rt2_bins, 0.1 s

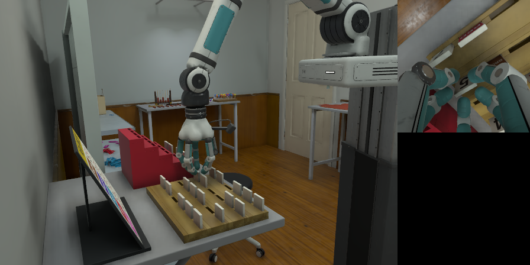R 556 149 38, -1 0 -100, 93 37 -1, 29, tips 0 -22 146, 22 -7 147, 14 18 146, -13 19 146, -22 -7 147. Camera 596 968 324, -5 -98 -22, -100 6 -3

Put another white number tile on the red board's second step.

0 129 129 127 128 128 128 219 128 131 128 125 129 128 126 126 128 130 126 128 131 129 128
